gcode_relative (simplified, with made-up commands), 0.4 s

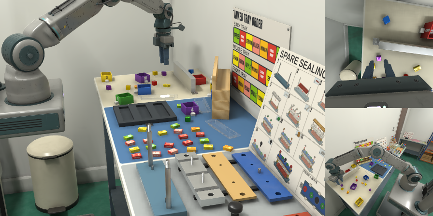R 622 362 65, 0 0 -100, 22 -98 0, 29. Base. Camera 206 -1472 558, 20 91 -36, 97 -22 -3

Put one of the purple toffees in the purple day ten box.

G91 G1 X-3.1 Y-0.2 Z-25.2 A0.0 B0.0 C0.5 S28.5
